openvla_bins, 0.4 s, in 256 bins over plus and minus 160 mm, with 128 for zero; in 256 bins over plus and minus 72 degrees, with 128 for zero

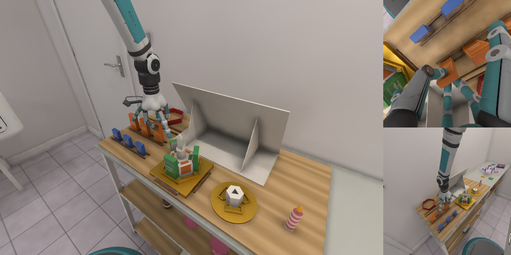R -148 -10 732, 2 83 55, 59 -45 66, 16, tips 0 -15 146, 106 -34 134, 9 14 147, -9 15 146, -106 -35 135. Base. Camera 497, -2 -83 -55

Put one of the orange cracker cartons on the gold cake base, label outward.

140 93 80 129 116 122 2 128 128 128 121 130 132 128 128 127 128 127 128 133 130 131 128 128 128
